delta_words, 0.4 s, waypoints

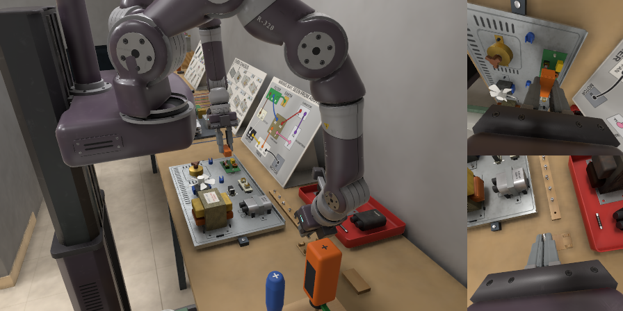R 161 525 633, -17 82 54, 96 1 29, 6. L -40 490 1028, 10 94 -33, 95 1 32, 22. Base. Camera 568, -1 45 89, 100 3 0

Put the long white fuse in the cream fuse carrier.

R left 26 up 57 away 50 tipaway 0 close 6 L right 0 tipaway 0 close 22 B500500500
